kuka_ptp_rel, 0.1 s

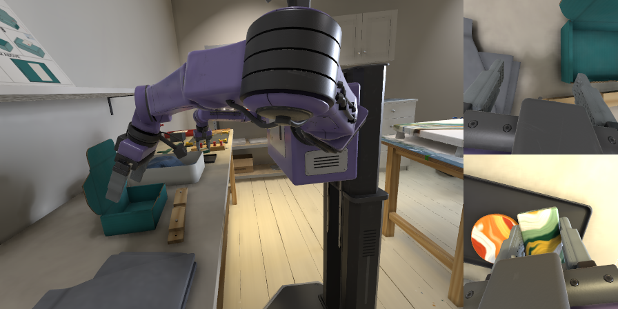R joints 148 103 38 99 -82 -111 106, 417 -621 61, 10 -31 -95, -95 -33 1, 49. L joints 128 57 61 119 -74 -73 76, 535 188 176, 50 -12 -86, -15 -99 5, 94. Torso joints 665. Base. Camera 294 727 363, -3 -97 -25, -99 5 -9

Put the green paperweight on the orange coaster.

R: PTP_REL {A1 0.29, A2 -0.98, A3 -0.94, A4 -0.16, A5 0.00, A6 2.48, A7 -4.09}
R: GRIP(41.3)
